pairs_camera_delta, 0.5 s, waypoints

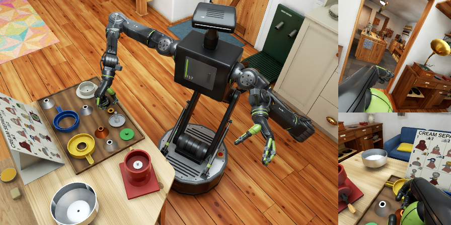R -283 -23 1351, 34 87 36, -74 48 -47, 16, tips 17 26 106, 17 69 107, 6 44 74, -10 40 66, -21 39 60. L 284 135 979, -64 75 -13, -65 -45 62, 96, tips 15 12 123, 21 -106 124, 4 -106 125, -13 -107 122, -28 -104 102. Base. Camera 1965, 3 -65 -76

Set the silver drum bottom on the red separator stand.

R: position x=+8 y=+16 z=+92 rotation rx=+1.5 ry=-0.2 rz=-0.6 thumb thumb_x=+0 thumb_y=+0 thumb_z=+0 index index_x=+0 index_y=+0 index_z=+0 middle middle_x=-1 middle_y=+0 middle_z=+0 ring ring_x=+0 ring_y=+0 ring_z=+0 little little_x=+0 little_y=+0 little_z=+0 | L: position x=+0 y=+0 z=+0 | base forward=+0 left=+0 turn_left=+0.0
